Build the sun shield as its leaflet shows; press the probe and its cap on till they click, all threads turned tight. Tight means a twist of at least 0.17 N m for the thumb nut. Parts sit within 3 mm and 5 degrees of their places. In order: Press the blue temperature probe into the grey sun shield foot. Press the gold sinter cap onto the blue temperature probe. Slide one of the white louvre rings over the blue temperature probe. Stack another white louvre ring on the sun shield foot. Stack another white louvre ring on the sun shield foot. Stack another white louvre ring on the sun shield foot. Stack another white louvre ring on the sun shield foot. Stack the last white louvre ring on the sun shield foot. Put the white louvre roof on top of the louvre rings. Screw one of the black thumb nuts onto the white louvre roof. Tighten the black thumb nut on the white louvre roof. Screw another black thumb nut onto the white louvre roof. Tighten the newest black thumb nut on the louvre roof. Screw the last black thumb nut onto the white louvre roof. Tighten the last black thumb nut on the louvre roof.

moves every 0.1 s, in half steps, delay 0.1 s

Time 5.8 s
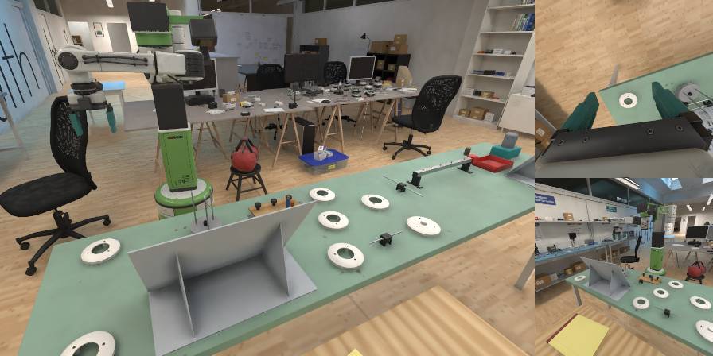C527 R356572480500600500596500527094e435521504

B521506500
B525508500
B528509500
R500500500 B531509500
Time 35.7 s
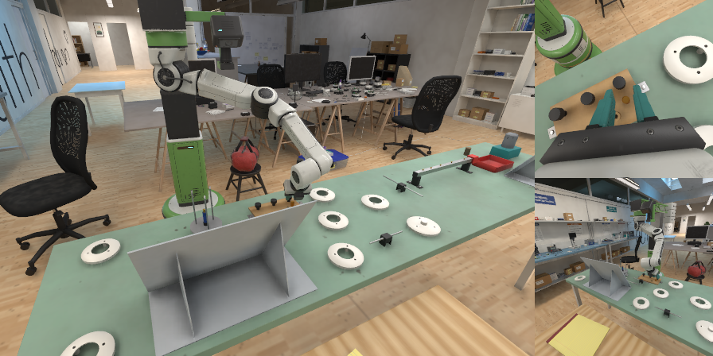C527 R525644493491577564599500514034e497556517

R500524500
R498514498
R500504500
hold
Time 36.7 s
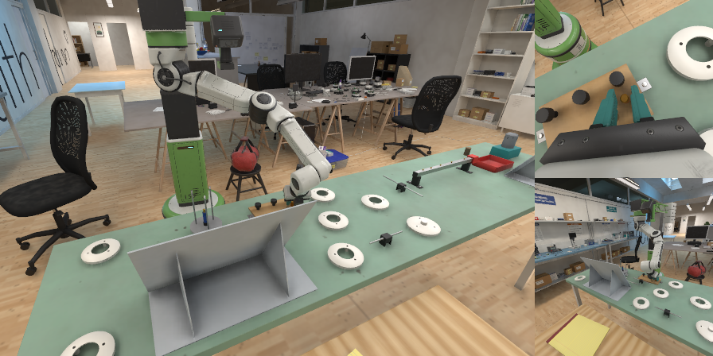C527 R525649493491577564599500513018e496559515

hold
hold
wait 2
R500478500
R498454500
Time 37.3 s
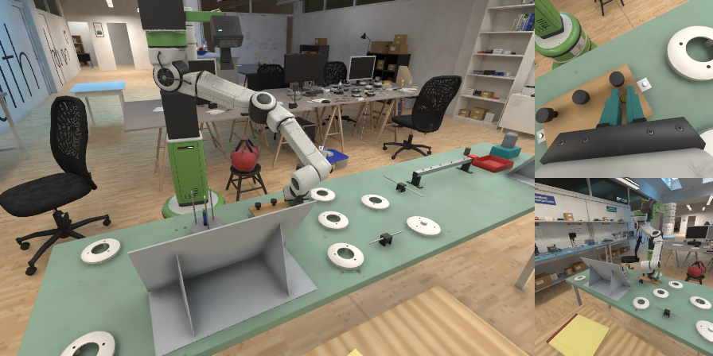C527 R525648493491577564599500513014e496558516

R491426495500494500500
R480412486500488500500e516444518
R463420474500476500500e511454509
R448438464502466502500
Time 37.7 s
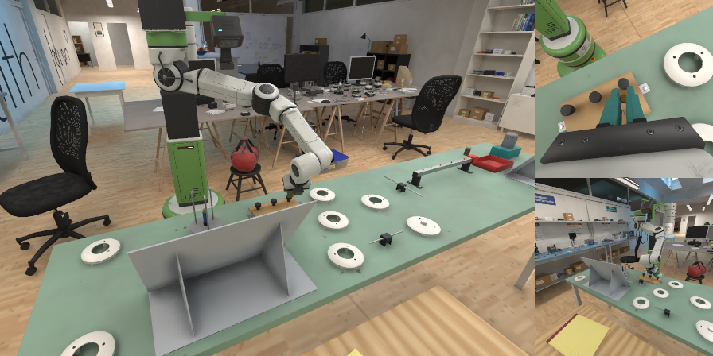C527 R523632491488577562598499520014e499547520

R441452456502462502500
R440456454500460502500
R438460455500460502500
R440462454500460500500e500498502
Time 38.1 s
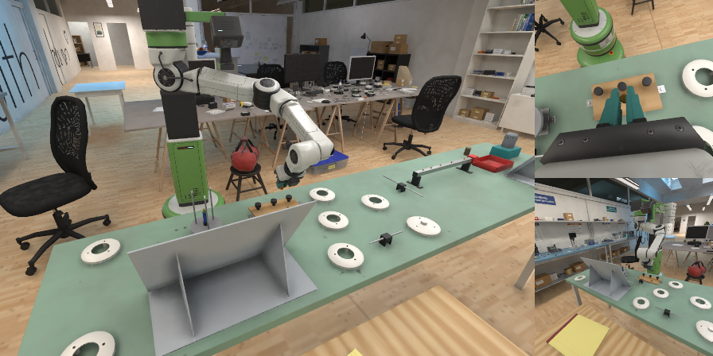C527 R510622481470577557589500546014e499547520

R440462454500462500500e500496504
R440460454498462500500e501502510
R442462454498460502500e501502510
R442462454500460502500e503490506
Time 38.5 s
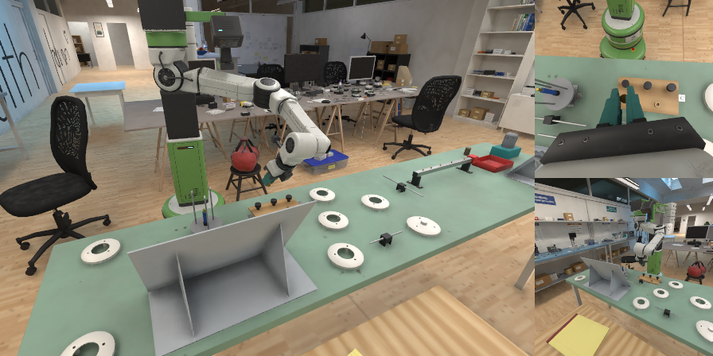C527 R497613472456577546572500570014e500546521

R442460452500462500500e503490508
R442460452500462500500e501498512
R444460452500460502500e501498512
R444462452498460502500
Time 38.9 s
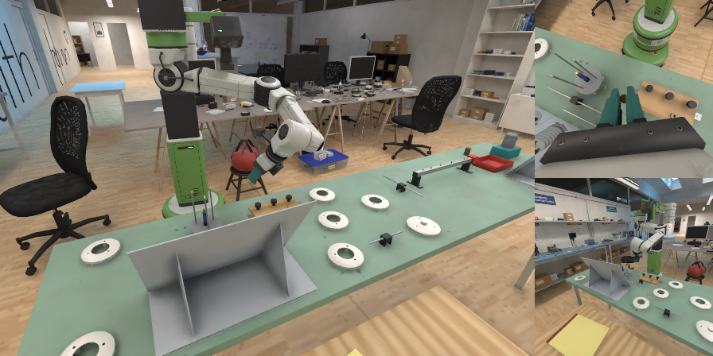C527 R484605461444577531548500587014e500545523

R444460452498460500500
R442462454500462500500e499514512
R437476457500464502500e497522512
R431496462500468502500e497520510
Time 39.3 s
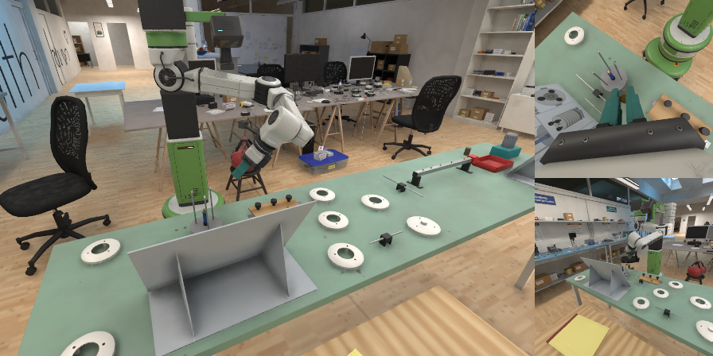C527 R472597451438577514521500598014e500547526

R433528477498480500500e497524506
R437556495498492500500e493540509
R442568503e490546503
R442570505
